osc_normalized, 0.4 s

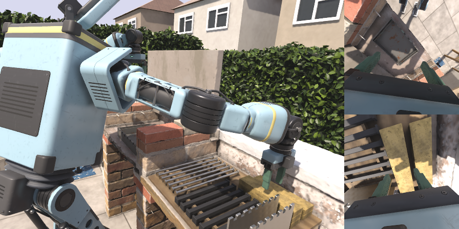R 181 -779 113, 1 2 -100, 82 -58 0, 63. L 430 -50 399, 0 0 -100, 0 100 0, 110. Base. Camera -538 -707 506, 89 39 -26, 41 -91 5

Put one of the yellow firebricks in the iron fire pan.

[-0.002, -0.009, -0.068, 0.000, 0.000, 0.000, -0.15, 0.000, 0.000, 0.000, 0.000, 0.000, 0.000, -1.00, 0.000, 0.000, 0.000]
